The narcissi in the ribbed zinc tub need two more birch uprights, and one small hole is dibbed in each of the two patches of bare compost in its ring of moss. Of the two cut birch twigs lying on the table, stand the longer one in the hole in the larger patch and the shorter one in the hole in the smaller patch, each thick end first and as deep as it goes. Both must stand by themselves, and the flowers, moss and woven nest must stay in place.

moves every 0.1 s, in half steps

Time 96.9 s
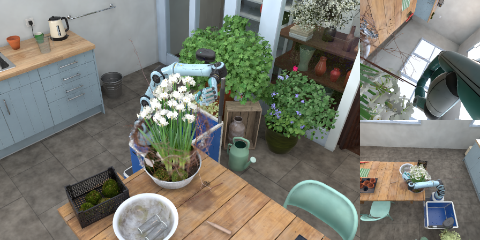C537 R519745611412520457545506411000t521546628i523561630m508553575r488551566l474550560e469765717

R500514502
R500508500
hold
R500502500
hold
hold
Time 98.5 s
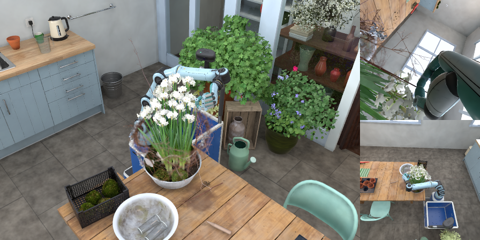C537 R519752612408521468534506406000t521546628i523561630m508553575r488551567l474550560e473767714

hold
hold
hold
Rt502510495i502490494
Rt501500500i500499500
Rt500499500i500501500
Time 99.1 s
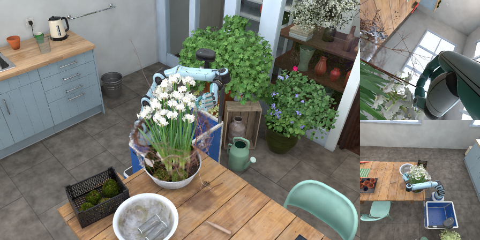C537 R519753612408521468534507406000t521546628i523561631m508553575r488551567l474550560e473767714

Ri499501500
R500502500t500499500
Rt500499499i499501500
Rt500495500i499506500m500500501r500500501
Rt500492500i499511500m500499506r500499502l500499502
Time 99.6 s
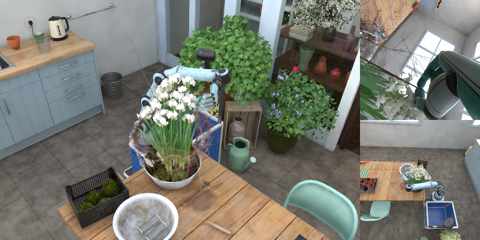C537 R519753612407521468534507406000t521543628i522564631m508553575r488551567l474550560e473767714

Ri499510499m500499505r500497507l501497506
Rm500499509r500498505l500498504
Rm500500507r500497505l501498507
Rm499500507r500498504
R502498502500498500500m499500503l501499505
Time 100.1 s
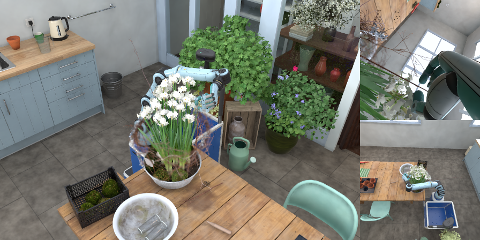C537 R519753612407521468534507406008t520537628i521574630m508552586r489547574l475547568e473767714

R508494503500496500500m500500502r500500503
R515486506500492500500m500500501
R523480510500490500500r500501502
R530474517498484500500t500501500
R535468523500480500500t500502500
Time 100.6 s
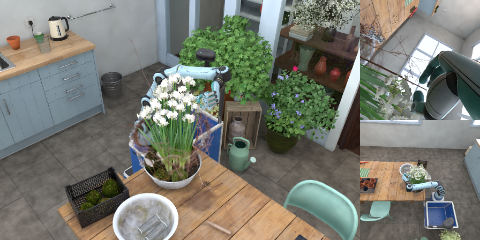C537 R522750613409521463539507408009t521536628i521574630m507552588r489547578l475546571e473767715

R539462534500476500500
R544462543500472500500
R547462550500468500500
R547462552500468500500
R541464547500470500500
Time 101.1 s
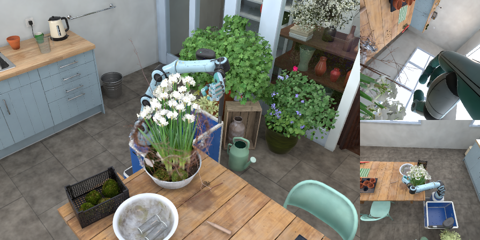C537 R532742621419520445557507418007t521538628i521574630m507552588r489548578l475546571e470764721

R533474535500478500500
R519482523500486500500
hold
hold
hold
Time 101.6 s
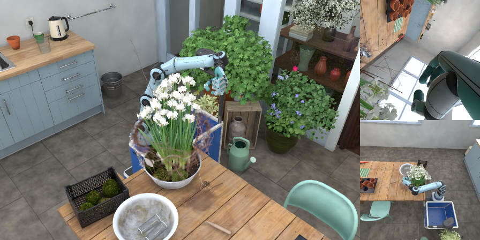C537 R537739625425520437565507425007t521538628i521574630m507552588r489548578l475546571e468763724

hold
R502500502500498500500
R509504509499496504500
R522508526498492512500
R540516546494484523500
R557522567491478535500
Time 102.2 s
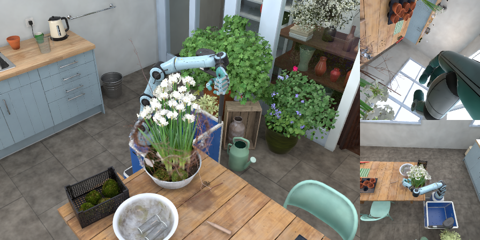C537 R541740630428513432569511428007t521538628i521574630m507552588r489548578l475546571e467763726

R568528587487472543500
R577536605487468549500
R579540619484464552500
R576542625482462552500e464484539
R568544624480464550500
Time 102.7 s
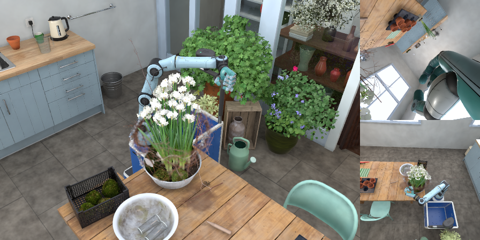C537 R558746652448481417577530445007t521538628i521574630m507552588r489548578l475546571e461761734

R559544616479466545500
R545538602482472538500
R532528580486478528500
R519518549491486517500
R511510524495494509500
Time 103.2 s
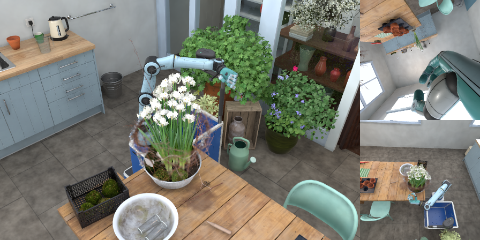C537 R568752670470462413578543454007t521538628i521574630m507552588r489548578l475546571e455759739

hold
hold
hold
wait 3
Re498510500
hold
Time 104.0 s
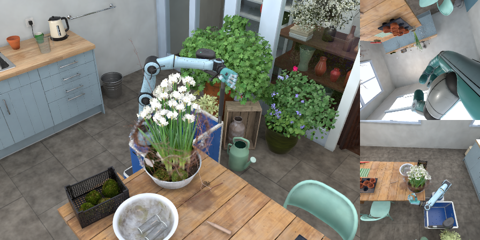C537 R568752670470461413578543454007t521538628i521574630m507552588r489548578l475546571e455759739

Re498520500
Re498522500
Re498526500
Re500526500
Re500528500
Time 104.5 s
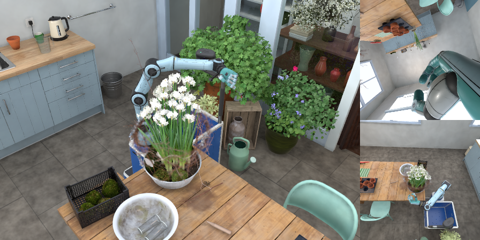C537 R568752670470461413578543454007t521538628i521574630m507552588r489548578l475546571e455764739

Re500530500
Re500534500
Re502536500
Re502538500
Re502536500
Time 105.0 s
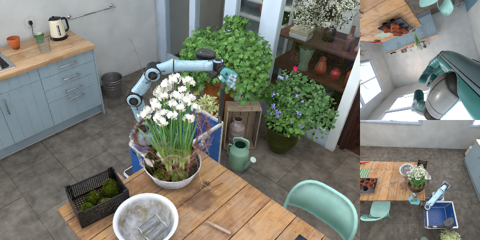C537 R568752670470461413578543454007t521538628i521574630m507552588r489548578l475546571e456771739

hold
hold
hold
hold
R499522510504498499500
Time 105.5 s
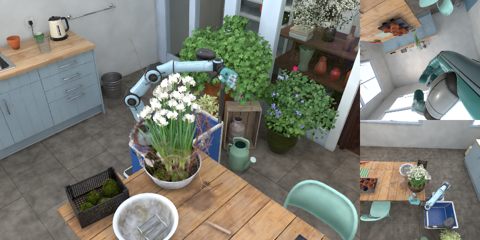C537 R568752670470461413578543454007t521538628i521574630m507552588r489548578l475546571e456774739

R495548519509496497500
R493580533517494496500
R489602543521492495500
R486616552525492496500
R483618558529490496500
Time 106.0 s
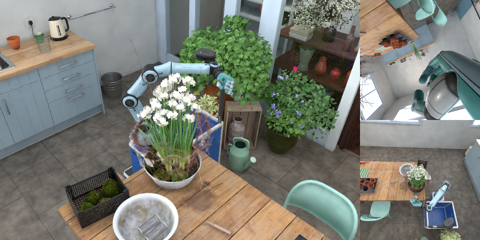C537 R566772678474473407581546464007t521538628i521574630m507552588r489548578l475546571e451775740

R483618562531490497500
R480614564533490497500
R480612568537492497500e463512503
R477606573539492498500
R474602577541492498500
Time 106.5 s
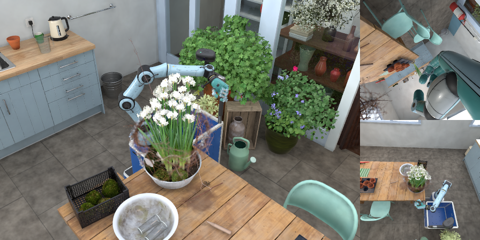C537 R562797692481497402584551482007t521538628i521574630m507552588r489548578l475546571e443776740

R471598583543492498500
R467594586544492501500
R462588589546490501500
R458580591548490503500
R455574594550492505500
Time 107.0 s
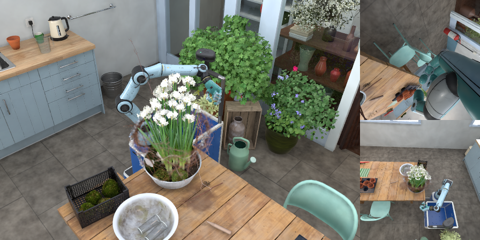C537 R555817711488527404584554505007t521538628i521574630m507552588r489548578l475546571e433777739

R449566593549492507500
R444560593549492507500
R438552590551494510500
R434546589551494512500
R428538588551494512500e448508482
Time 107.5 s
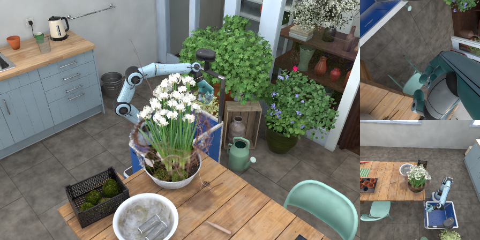C537 R542831731491557419579554529007t521538628i521574630m507552588r489548578l475546571e423776736

R422532587549494511500
R418524585549496513500
R414516584549496513500
R411508584548496515500
R407500583551496514500
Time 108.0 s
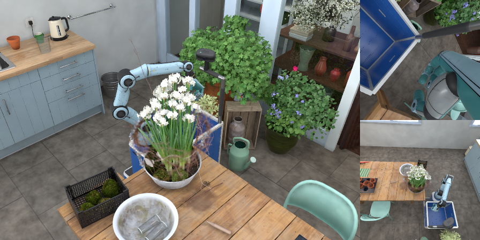C537 R524837750487580442573547549007t521538628i521574630m507552588r489548578l475546571e411778732

R405492581550498516500
R401486578548500515500
R398478576548500517500
R394470573546500517500e435524478
R393464569546502519500
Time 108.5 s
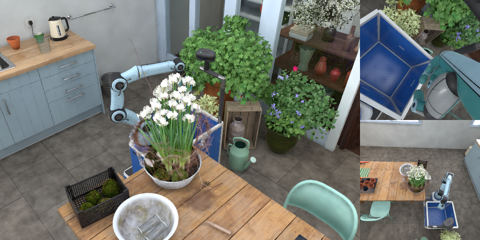C537 R502834768479593471568536564007t521538628i521574630m507552588r489548578l475546571e397781726

R391460562543502521500
R388456558541504522500
R387454552539504522500
R386452547537504524500
R383454541535504525500
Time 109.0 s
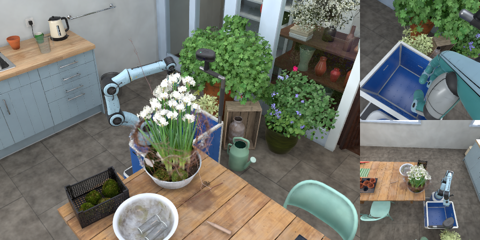C537 R478825781464593498565526571007t521538628i521574630m507552588r489548578l475546571e383787721

R381454535534504527500
R378456530532504529500
R377460524532504531500
R378466520527506532500
R399476513522506530500
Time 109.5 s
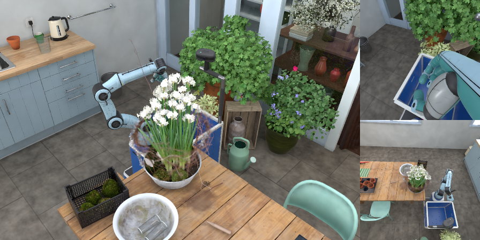C537 R451817788447582519562523575007t521538628i521574630m507552588r489548578l475546571e369795715

R424484509516504525500
R457490504
R480494501
hold
hold
hold
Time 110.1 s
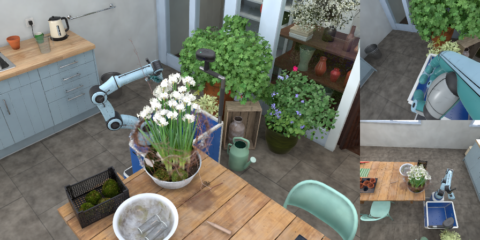C537 R443815789440576524561524575007t521538628i521574630m507552588r489548578l475546571e364799714

R478506499503500505500
R452514497507498507500e458516494
R420532494514498512500e428528495
R408552496520498517500e405538510
R417578502523504520500e399546539
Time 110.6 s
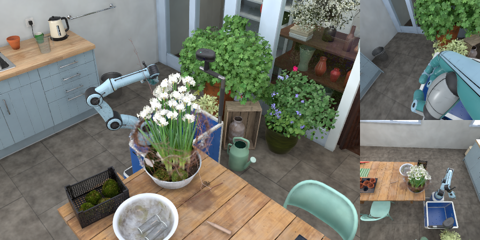C537 R432819788436571529559523577007t521538628i521574630m507552588r489548578l475546571e353803714

R444596510526510518500e406548573
R489608517525518512500
R531610521521526505500
R566604518516530500500
R585594511511532496500
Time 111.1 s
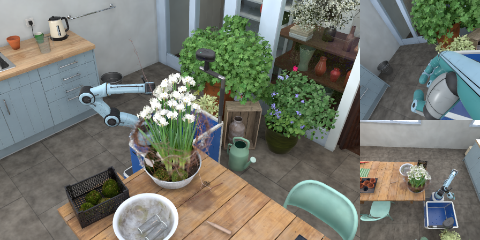C537 R431840792436559549568515572007t521538628i521574630m507552588r489548578l475546571e340811734

R599584501507534491500
R604576492504534486500
R610570484500534484500
R611564474496532483500
R612558466494530485500
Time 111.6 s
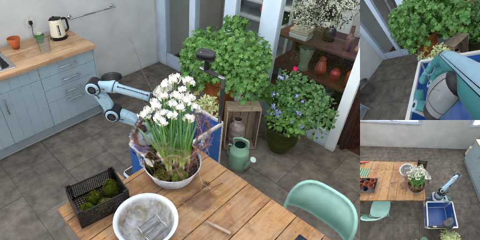C537 R453857792454561564583506555007t521538628i521574630m507552588r489548578l475546571e350804754

R611554460492528485500
R612550454493528483500e580466534
R611548448491526482500
R610544442491526482500
R608542440490524484500
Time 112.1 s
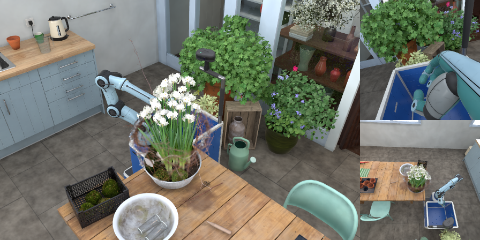C537 R478868782473568568593498538007t521538628i521574630m507552588r489548578l475546571e369795761

R607542435490522484500
R607540433490520484500e603460487
R606540429490520484500
R606538427490518484500
R604538425490518484500
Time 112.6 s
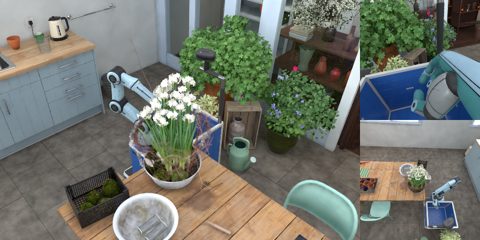C537 R501876768491574567596490525007t521538628i521574630m507552588r489548578l475546571e392787759

R602538424490516484500
R600538424490516484500
R601538422490516484500
R601538420490516484500
R599538420490514484500
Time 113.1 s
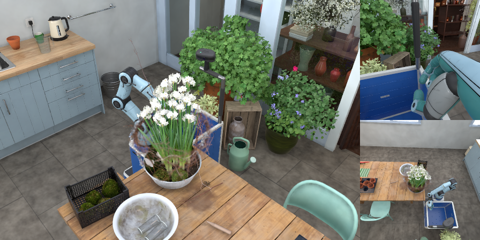C537 R523885751505578563597481515007t521538628i521574630m507552588r489548578l475546571e414786751

R597540418490514484500
R597540418490514484500
R597540418490514484500
R597540418490514486500
R597540418490514486500
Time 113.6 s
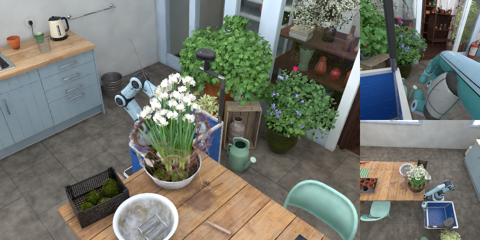C537 R544893734519580557596472508007t521538628i521574630m507552588r489548578l475546571e433790740

R597538418490512484500
R597538418490512484500
R593536419490512484500
R579530433492510487500
R560522450494508489500
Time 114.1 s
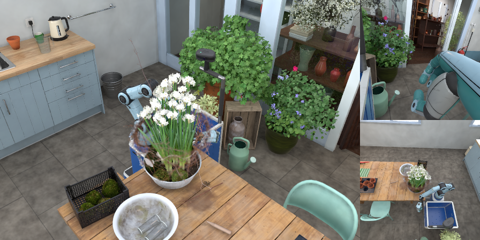C537 R563901716530581550593464503007t521538628i521574630m507552588r489548578l475546571e450797729

R536512473
R518504489
hold
hold
hold
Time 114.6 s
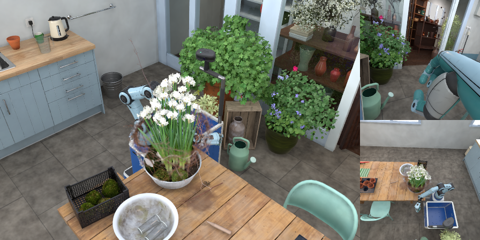C537 R568903713534581548592461501007t521538628i521574630m507552588r489548578l475546571e453800726

hold
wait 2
Re491512505
Re484522512
Re478532515
Re477534517
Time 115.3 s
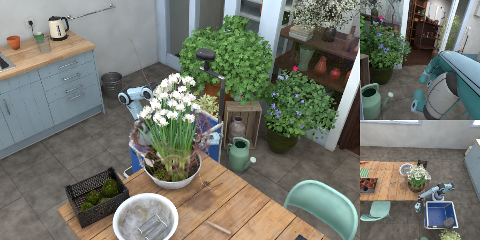C537 R568903713534581548592461501007t521538628i521574630m507552588r489548578l475546571e451803728

Re480530513
hold
hold
hold
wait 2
R503502496498500500500
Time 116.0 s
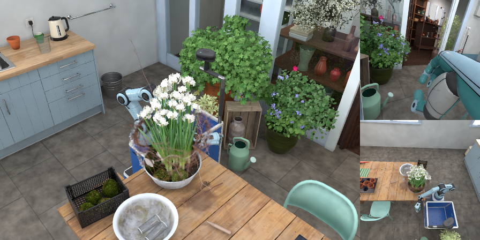C537 R568903713534581548592461501007t521538628i521574630m507552588r489548578l475546571e449806730

R510504489496502501500
R517506480493504503500
R525510469490508502500
R532512460485510504500
R540514449481512503500
